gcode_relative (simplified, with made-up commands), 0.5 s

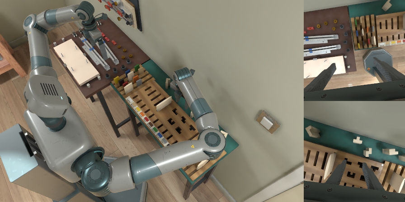R 626 -72 105, 7 2 -100, 14 -99 -1, 55. L 418 412 272, 0 0 -100, 0 -100 0, 128. Base. Camera 144 -550 1200, 28 46 -84, 80 -60 -6

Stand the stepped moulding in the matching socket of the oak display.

T1 G91 G1 X43.1 Y-78.3 Z-13.2 A0.8 B-4.6 C7.9 S55.3
